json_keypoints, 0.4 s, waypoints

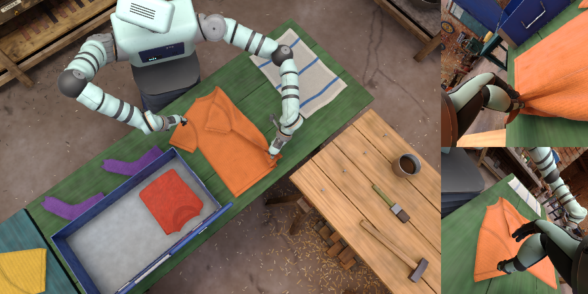R 422 -25 127, 0 0 -100, -21 98 0, 55, tips 13 5 105, 18 73 106, 4 73 106. L 630 347 68, 1 0 -100, -74 68 -1, 0, tips 14 -32 105, 18 -42 106, 3 -40 106. Base. Camera 977 -9 1470, -29 10 -95, 27 96 2
{"right": {"points": [422.6, -24.7, 247.2, 429.9, -62.0, 127.3, 414.3, 11.6, 127.1], "thumb": [12.8, 5.3, 104.6], "index": [17.7, 73.3, 105.5], "middle": [3.8, 73.2, 105.5]}, "left": {"points": [629.3, 346.7, 188.1, 622.7, 353.3, 68.0, 637.4, 339.8, 68.1], "thumb": [14.0, -32.1, 105.4], "index": [18.2, -42.1, 105.5], "middle": [2.7, -40.5, 105.5]}, "base": [0.0, 0.0, 0.000]}

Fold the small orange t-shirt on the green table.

{"right": {"points": [422.7, -24.8, 247.1, 430.0, -62.4, 127.3, 414.3, 11.7, 127.0], "thumb": [12.8, 5.2, 104.6], "index": [17.7, 73.5, 105.5], "middle": [3.7, 74.0, 105.5]}, "left": {"points": [629.9, 361.1, 208.9, 623.3, 367.8, 88.9, 638.0, 354.3, 89.0], "thumb": [18.7, -72.2, 80.0], "index": [13.8, -14.4, 88.8], "middle": [5.0, -27.6, 97.7]}, "base": [0.3, -0.8, 0.000]}
